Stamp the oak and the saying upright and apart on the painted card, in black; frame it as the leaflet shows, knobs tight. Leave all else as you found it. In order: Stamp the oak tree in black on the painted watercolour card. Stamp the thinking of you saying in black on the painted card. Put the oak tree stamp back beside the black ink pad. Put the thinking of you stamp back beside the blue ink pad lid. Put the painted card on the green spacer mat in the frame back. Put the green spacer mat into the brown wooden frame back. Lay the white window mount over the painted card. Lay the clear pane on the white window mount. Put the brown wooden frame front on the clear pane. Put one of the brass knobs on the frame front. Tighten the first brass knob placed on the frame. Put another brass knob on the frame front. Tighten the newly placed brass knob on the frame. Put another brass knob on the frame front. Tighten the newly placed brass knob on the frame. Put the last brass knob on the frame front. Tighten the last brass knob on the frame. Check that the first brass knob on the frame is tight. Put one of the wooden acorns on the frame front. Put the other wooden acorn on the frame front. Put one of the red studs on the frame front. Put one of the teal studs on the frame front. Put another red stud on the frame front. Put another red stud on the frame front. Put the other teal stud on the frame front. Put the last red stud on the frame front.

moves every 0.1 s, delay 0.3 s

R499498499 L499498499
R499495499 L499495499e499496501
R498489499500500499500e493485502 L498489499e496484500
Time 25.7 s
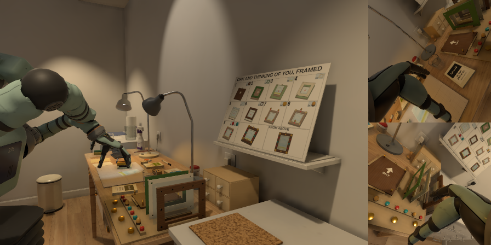C505 R436556453500600500599500514080t513490603i518589604m503590605e423492377 L393558543500600500401500486081t513510603i518411604m503411605e302542551

R497481498e488475502 L497481498500500499500e494472500
R497475498e487471501 L497475498e495468501
R498471498e486469501 L498471498e497465502
R499474499e488473501 L499474499e499469502
R500480499e492479501 L500480499e499476502
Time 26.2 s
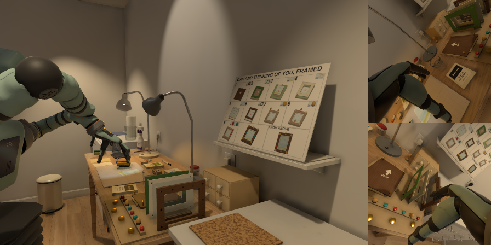C505 R436548452501600500599499514080t513490603i518589604m503590605e418482377 L392550543501600500401501486081t513510603i518411604m503411605e300532551

R501481499e493479501 L501480499e499476502
R500480499e492477502 L500478499e499473502
R499478499e491476502 L499478499e499473501
R499480499e492479502 L499480499e499475501
R500483498e494482502 L499482498e500478501
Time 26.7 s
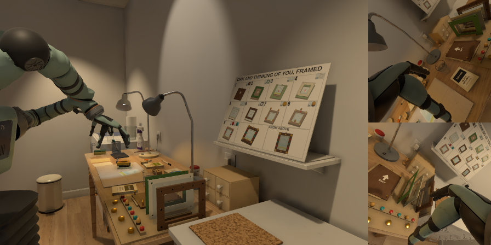C505 R436536453500600500599500514080t513490603i518589604m503590605e412468378 L392538543501600500401501486081t513510603i518411604m503411605e299516552

R501485499e495482502 L500484499e500480501
R501489499e495484504 L501488499e500481501
Re497491503 L500494499e501490501
R499499499 L499498499e502498500
L500498499500500500500e502500500
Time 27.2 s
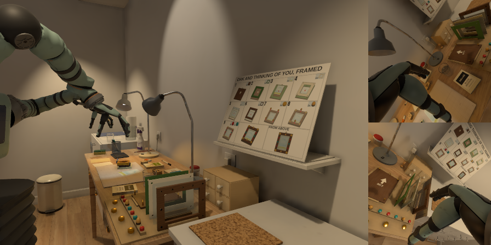C505 R436527453501600500599500514080t513490603i518589604m503590605e408457379 L393529543501600500401501486081t513510603i518411604m503411605e299503552

Le502500500
hold
R498497498501500501500
R496499499502501502500
R493502500504502505500e502501499
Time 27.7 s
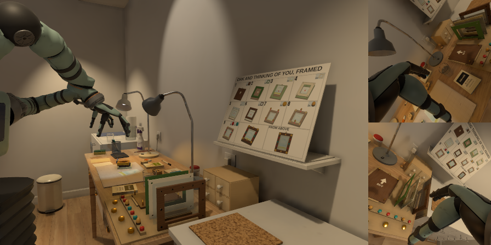C505 R437527453500600500599500514080t513490603i518589604m503590605e408457379 L393529543500600500401500486081t513510603i518411604m503411605e299503552

R489506502508504511500e504503495
R483508504512507517500e508509490
R478509505516510523500e511515485
R474506507521514528500e512517481
R471500510524518534500e513520475
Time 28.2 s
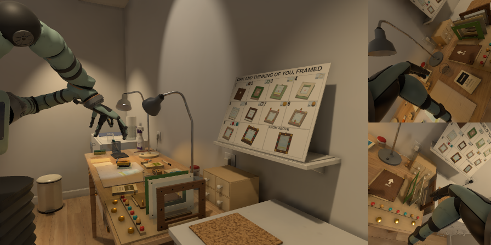C505 R431530454484598512599515508080t513490603i518589604m503590605e410459376 L393529543500600500401500486081t513510603i518411604m503411605e299502552

R471491511526523540500e514526473
R475481511528527545500e513530468
R483471509529531550500e510530464
R496462505528536555500e508534462
R512457498528539560500e504538459 Le502501500
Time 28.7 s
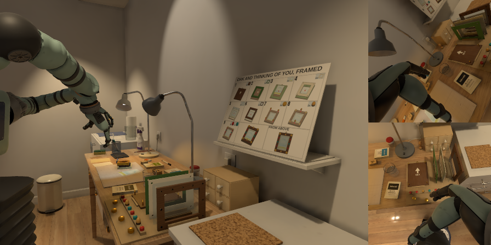C505 R415528462445553565567574495080t513490603i518589604m503590605e417471362 L393529543500600500401500486081t513510603i518411604m503411605e299503552

R529457487527541564500e500539457
R545461475526541566500e495538456
R557472462525542568500e490537457
R564487449524542570500e485536457
R564504438524541570500
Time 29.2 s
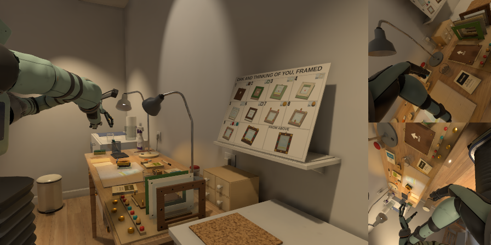C505 R428504460506469595465588531080t513490603i518589604m503590605e418488340 L393529543501600500401500486081t513510603i518411604m503411605e299503552

R557521429523541568500
R546534424522540565500e473523461
R533544422521539563500e471521465
R517551424519538559500e471516470
R502552430516537553500e471508472
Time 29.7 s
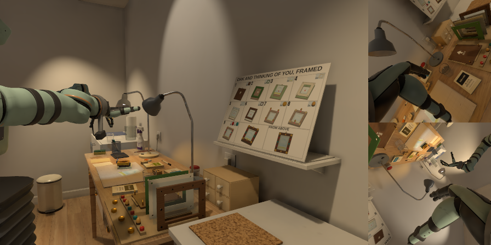C505 R463511424590512542459491591080t513490603i518589604m503590605e406503317 L393529543500600500401500486081t513510603i518411604m503411605e299503552

R489550436513535549500e474503478
R480544443511532544500e475500481
R474538451508529538500e477499484
R471531459506526533500e480496487
R471524467504522528500e483495489
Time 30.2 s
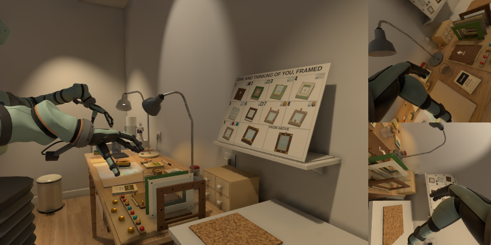C505 R462541386552585504550466580080t513490603i518589604m503590605e390507302 L393529543500600500401500486081t513510603i518411604m503411605e299503552

R474518475502517523500e488496493
R478513481501513518500e490496494
R484508487500510512500e494498497
R491503493500506507500
R496500497
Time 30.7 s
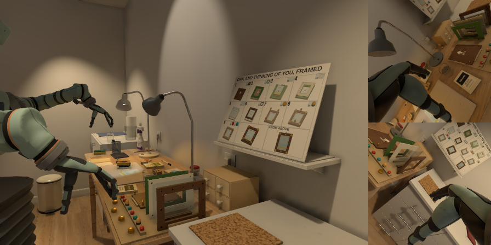C505 R446555369506600500586495551080t513490603i518589604m503590605e381505296 L393529543500600500401500486081t513510603i518411604m503411605e299503552

hold
hold
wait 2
R498498499
R498497499
hold
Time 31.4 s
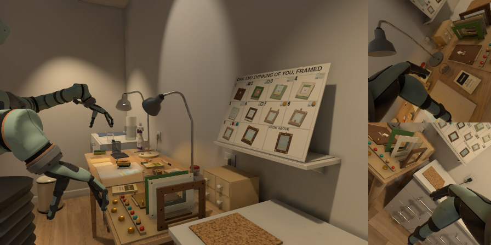C505 R444556367500600500588500547080t513490603i518589604m503590605e380504296 L393529543500600500401500486081t513510603i518411604m503411605e299503552

hold
hold
B501502502
B503508507
B506516513
B509525520
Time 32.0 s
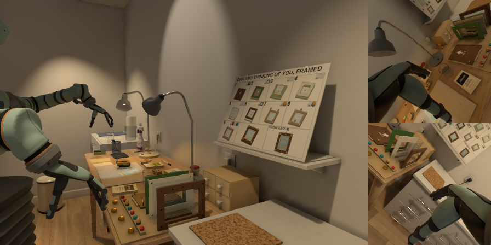C505 R443556367500600500588500547080t513490603i518589604m503590605e380504296 L393529543500600500401500486081t513510603i518411604m503411605e299503553

B512533528
B514540534
B516547539
B518553543
B520557547
